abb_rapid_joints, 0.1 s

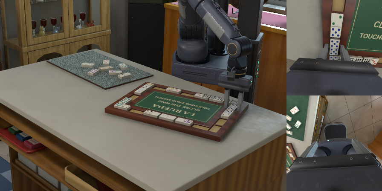R joints -52 16 -2 91 -12 89 52, 308 3 316, 0 0 -100, 0 -100 0, 110. L joints 104 31 -35 88 38 57 -69, -211 582 32, 0 0 -100, 99 -13 0, 37. Torso joints 482. Base. Camera -447 2178 713, 32 -87 -38, -93 -35 3
T_ROB_R: MoveAbsJ [-52.3,15.9,-2.0,90.5,-12.1,89.4,52.1], vmax, fine, tool0;
T_ROB_R: g_MoveTo 110.0;
T_ROB_L: MoveAbsJ [104.0,30.7,-35.4,87.8,37.7,56.6,-69.3], vmax, fine, tool0;
T_ROB_L: g_MoveTo 36.7;
Set_torso [481.9];
Set_base [0.0,0.0,0.0];

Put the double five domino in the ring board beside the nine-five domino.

T_ROB_L: MoveAbsJ [103.3,28.5,-36.2,88.1,36.3,58.1,-68.3], vmax, fine, tool0;
